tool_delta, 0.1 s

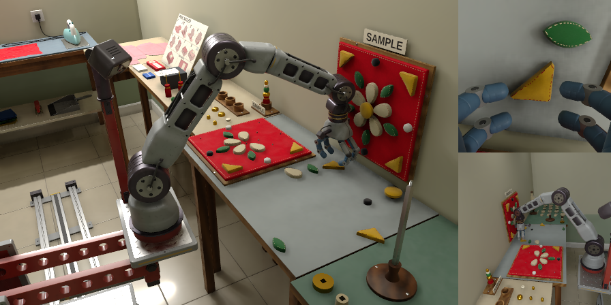R 321 725 1194, 4 100 2, -62 1 78, 52, tips 19 -34 133, 18 34 134, -18 34 134, -18 -34 133. Base. Camera 756, -3 50 87, 100 5 0

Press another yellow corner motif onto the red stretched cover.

R500500503500500501501i500500499m500500500r500500500 B500500500
